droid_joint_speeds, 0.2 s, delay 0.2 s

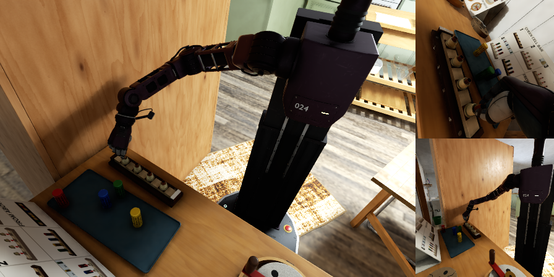R joints -47 52 41 89 88 -46 -56, 272 -542 72, 4 -17 -98, 96 28 -1, 2, tips 13 28 105, 14 48 106, 5 38 52, -9 36 47, -18 35 43. Torso joints 759. Base. Camera 742 -116 739, -70 -19 -69, -34 94 8

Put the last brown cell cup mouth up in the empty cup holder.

[0.02, 0.00, -0.03, -0.03, 0.01, 0.01, -0.03, 1.00, 0.000, 0.000, 0.000, 0.000, 0.000, 0.000, 0.000, 0.000, 0.000, 0.000, 0.000, 0.000, 0.000, 0.000, 0.000, 0.000, 0.000, 0.000, 0.00]
